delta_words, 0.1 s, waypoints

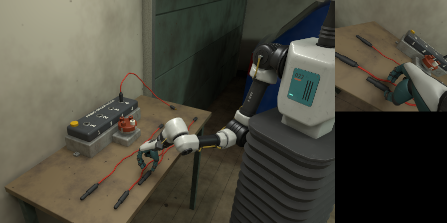R -61 701 839, -4 100 -8, -89 0 45, 29, tips 15 24 125, 23 69 125, 6 69 126, -10 40 66, -21 39 59. Base. Camera 1567, 1 47 88, 100 -3 0

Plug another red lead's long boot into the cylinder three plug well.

R left 2 down 19 near 1 tipaway 0 open 1t500499500m500501500r500500500l500500500 B500500500
